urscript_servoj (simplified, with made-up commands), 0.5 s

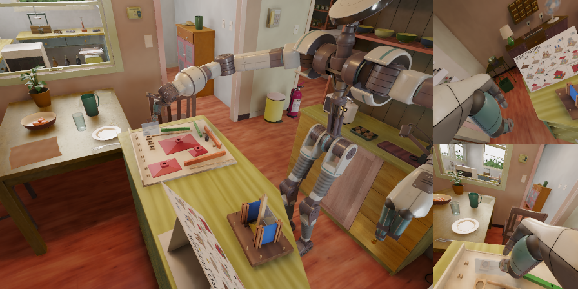R joints 81 48 -78 73 37 -98 137, 813 -541 122, 31 -13 -94, -29 -96 4, 2, tips 22 42 153, 24 74 155, 9 54 93. L joints 110 93 -89 105 -103 67 -154, 580 632 348, 0 0 -100, -98 -20 0, 15, tips 21 -33 153, 23 -83 155, 8 -54 93. Torso joints 552. Base. Camera 1108 766 822, -40 -72 -56, -88 47 2
right: servoj([1.4146, 0.8401, -1.3565, 1.2812, 0.6516, -1.7091, 2.3932])
right: rq_move(251)
right: set_thumb([0.022, 0.042, 0.153])
right: set_index([0.024, 0.074, 0.155])
right: set_middle([0.009, 0.054, 0.093])
left: servoj([1.9207, 1.6216, -1.5448, 1.8403, -1.8014, 1.1614, -2.6834])
left: rq_move(223)
left: set_thumb([0.021, -0.033, 0.153])
left: set_index([0.023, -0.083, 0.155])
left: set_middle([0.008, -0.054, 0.093])
set_torso([0.552])
set_base([0.000, 0.000, 0.0000])

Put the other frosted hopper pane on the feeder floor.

right: servoj([1.4039, 0.8348, -1.3551, 1.2735, 0.6479, -1.7006, 2.3975])
left: servoj([1.9203, 1.6211, -1.5453, 1.8394, -1.8010, 1.1611, -2.6837])
left: rq_move(224)
left: set_index([0.023, -0.082, 0.155])
set_base([0.000, 0.000, -0.0002])
